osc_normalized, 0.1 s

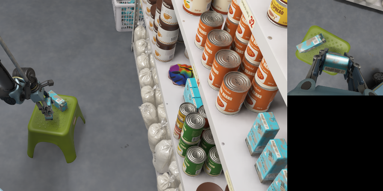R 30 685 366, 22 22 -95, 71 -71 0, 53. Camera 1034 -55 1943, -33 54 -77, 80 60 8

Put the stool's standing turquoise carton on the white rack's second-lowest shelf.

[0.007, 0.002, 0.035, 0.000, 0.000, 0.000, 0.18]
